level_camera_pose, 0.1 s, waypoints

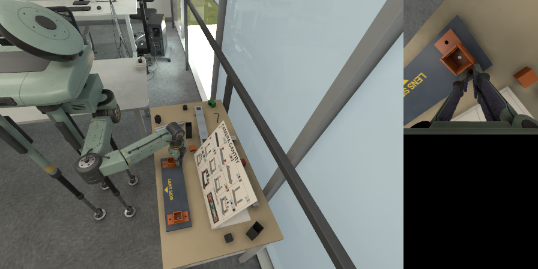R -97 900 577, 0 100 0, 45 0 89, 9. Base. Camera 939, 3 76 65, 100 -4 0
R476725394500600500545500589009 B500500500

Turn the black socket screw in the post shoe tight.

R476725394500600500553500585019
